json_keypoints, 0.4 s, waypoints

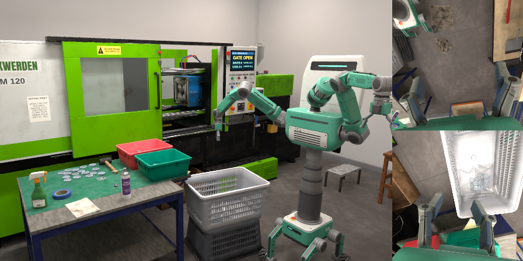R 301 -707 903, -1 1 -100, 53 85 0, 55. L 372 538 1225, 0 0 -100, 0 100 0, 116. Base. Camera 1837 1152 1548, -56 -79 -23, -82 58 0
{"right": {"points": [301.4, -708.5, 1022.6, 280.7, -739.2, 902.4, 320.7, -675.5, 902.8]}, "left": {"points": [372.0, 538.4, 1344.6, 371.9, 606.4, 1224.6, 371.9, 470.4, 1224.6]}, "base": [0.0, 0.0, 0.000]}

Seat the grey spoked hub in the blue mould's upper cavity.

{"right": {"points": [301.7, -710.8, 1032.0, 281.5, -742.8, 912.1, 321.0, -678.8, 912.0]}, "left": {"points": [371.8, 538.1, 1344.8, 371.7, 605.9, 1224.7, 371.7, 469.9, 1224.8]}, "base": [0.0, 0.1, 0.000]}
